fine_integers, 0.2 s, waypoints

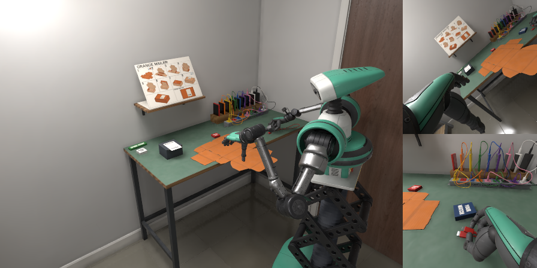R 520 -494 872, 29 51 -81, 87 -49 0, 1, tips 17 36 106, 18 59 108, 7 45 63, -10 42 57, -22 42 51. L 370 341 1129, 24 -13 -96, -84 46 -27, 96, tips 15 12 123, 21 -106 124, 4 -106 125, -13 -107 122, -28 -104 102. Base. Camera -178 1393 1763, 52 -74 -42, -83 -56 -4
51993,-49423,87245,-23503,-13751,-7714,125,1749,3561,10573,1846,5921,10751,667,4451,6314,-1007,4197,5657,-2203,4197,5128,36988,34143,112888,-15212,25661,-3565,9600,1507,1200,12308,2111,-10566,12423,401,-10620,12530,-1255,-10690,12154,-2814,-10437,10222,0,0,0

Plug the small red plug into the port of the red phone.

51982,-49393,87711,-23487,-13762,-7702,0,1803,3983,10409,1905,5451,10522,669,4411,6334,-1066,4250,5623,-2165,4214,5133,36973,34155,112879,-15212,25661,-3569,9600,1504,1199,12309,2112,-10566,12424,401,-10619,12530,-1257,-10691,12154,-2815,-10436,10223,-5,7,0
